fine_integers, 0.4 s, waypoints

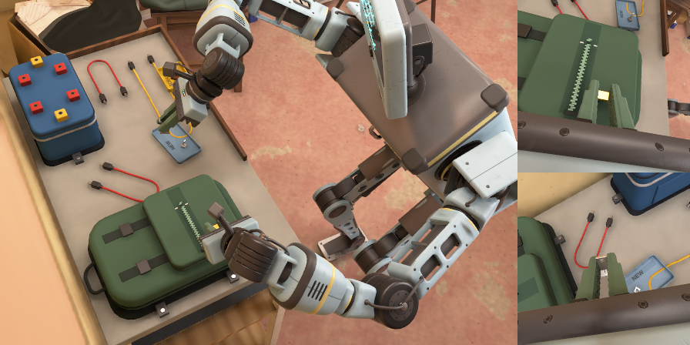R 631 -230 165, 64 -18 -75, -28 -96 -1, 11. L 636 48 135, 0 -76 -66, -100 0 0, 15. Base. Camera 881 568 1173, -31 -47 -82, -88 48 6
63075,-22954,16538,28195,-4124,10747,1142,63618,4792,13455,17179,-17075,7807,1501,0,0,0

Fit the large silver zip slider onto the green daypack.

64477,-19551,17646,29903,2566,11521,41,63615,4823,13512,17176,-17081,7811,6,-11,-19,0
